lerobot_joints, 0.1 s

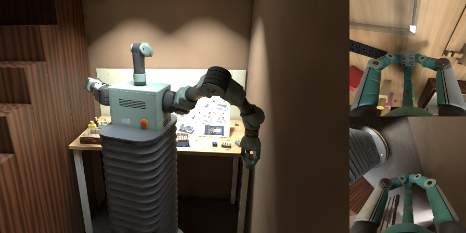R joints 52 147 -100 125 -92 55 -98, -21 -571 169, 0 0 -100, -60 -80 0, 0, tips 0 -5 146, 5 7 147, -8 6 147. L joints 88 55 -112 96 -116 79 -109, 482 351 46, 0 0 -100, -63 -78 0, 27, tips 0 25 146, 20 -13 146, -14 -8 144. Torso joints 409. Base. Camera -1164 -656 810, 87 34 -34, 36 -93 -1
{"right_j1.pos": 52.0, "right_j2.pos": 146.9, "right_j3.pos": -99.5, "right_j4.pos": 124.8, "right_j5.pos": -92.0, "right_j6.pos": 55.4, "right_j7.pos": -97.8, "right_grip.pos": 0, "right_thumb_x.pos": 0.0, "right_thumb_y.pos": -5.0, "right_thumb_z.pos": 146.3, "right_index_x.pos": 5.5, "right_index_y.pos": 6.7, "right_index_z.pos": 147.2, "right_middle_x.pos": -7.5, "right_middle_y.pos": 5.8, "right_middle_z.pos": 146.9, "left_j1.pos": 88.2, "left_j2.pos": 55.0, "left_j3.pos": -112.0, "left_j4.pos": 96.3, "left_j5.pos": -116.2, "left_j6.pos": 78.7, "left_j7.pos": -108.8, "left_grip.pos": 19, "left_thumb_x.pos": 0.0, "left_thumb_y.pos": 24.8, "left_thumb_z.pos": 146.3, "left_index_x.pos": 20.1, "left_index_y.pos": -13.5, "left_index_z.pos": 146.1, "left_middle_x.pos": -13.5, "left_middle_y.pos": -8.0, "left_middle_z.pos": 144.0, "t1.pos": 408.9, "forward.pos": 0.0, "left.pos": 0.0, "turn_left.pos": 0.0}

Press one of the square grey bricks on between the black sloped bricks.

{"right_j1.pos": 52.0, "right_j2.pos": 146.9, "right_j3.pos": -99.5, "right_j4.pos": 124.8, "right_j5.pos": -92.0, "right_j6.pos": 55.4, "right_j7.pos": -97.8, "right_grip.pos": 0, "right_thumb_x.pos": 0.0, "right_thumb_y.pos": -2.0, "right_thumb_z.pos": 145.0, "right_index_x.pos": 1.4, "right_index_y.pos": 3.5, "right_index_z.pos": 144.2, "right_middle_x.pos": -3.2, "right_middle_y.pos": 3.6, "right_middle_z.pos": 144.7, "left_j1.pos": 88.2, "left_j2.pos": 55.0, "left_j3.pos": -112.0, "left_j4.pos": 96.2, "left_j5.pos": -116.2, "left_j6.pos": 78.7, "left_j7.pos": -108.9, "left_grip.pos": 9, "left_thumb_x.pos": 0.0, "left_thumb_y.pos": 20.2, "left_thumb_z.pos": 144.8, "left_index_x.pos": 16.1, "left_index_y.pos": -5.5, "left_index_z.pos": 144.2, "left_middle_x.pos": -13.4, "left_middle_y.pos": -8.0, "left_middle_z.pos": 144.1, "t1.pos": 408.9, "forward.pos": 0.0, "left.pos": 0.0, "turn_left.pos": 0.0}
